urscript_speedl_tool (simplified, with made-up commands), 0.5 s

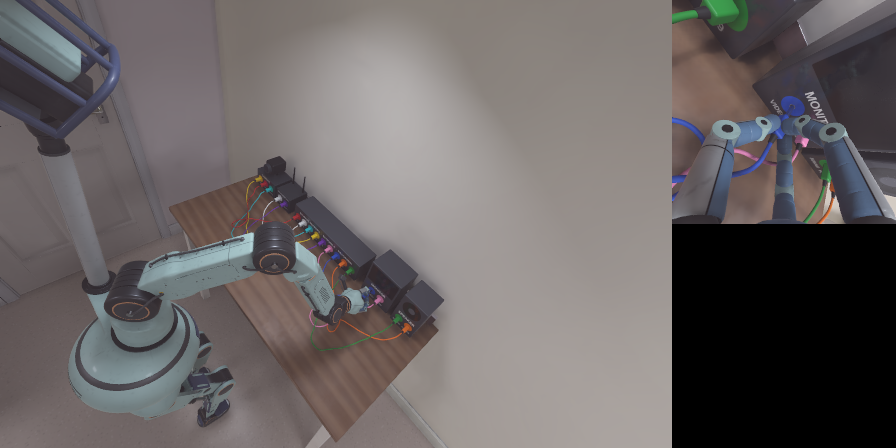R 303 1031 610, 65 50 57, 76 -44 -49, 6, tips 0 -13 145, 5 3 143, -12 8 145. Base. Camera 1889, 13 72 68, 98 -18 0

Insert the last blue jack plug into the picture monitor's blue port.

speedl(in_tool([0.024, 0.013, 0.048, 0.00, 0.00, 0.00]), a=5)
rq_move(255)
set_thumb([0.000, 0.000, 0.000])
set_index([0.000, -0.002, -0.002])
set_middle([0.000, 0.000, 0.000])
set_base([-0.001, 0.000, -0.001])
